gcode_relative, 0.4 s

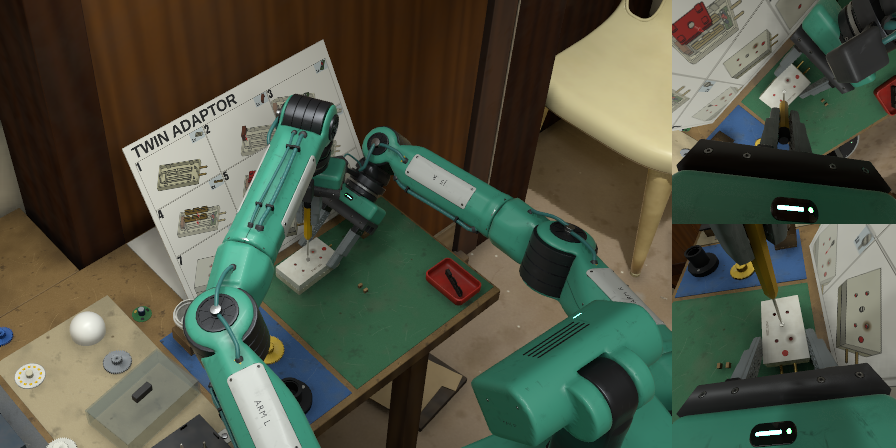R 759 -22 30, -27 74 -62, 94 35 0, 57. L 749 4 142, 0 0 -100, -62 -79 0, 13. Camera -382 518 1493, 60 -30 -74, -43 -90 2

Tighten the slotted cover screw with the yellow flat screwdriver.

T1 G91 G1 X0.0 Y0.0 Z0.0 A0.0 B0.0 C0.0 S47.4
T2 G91 G1 X-0.1 Y0.2 Z-4.0 A0.1 B-0.1 C12.0 S0.0
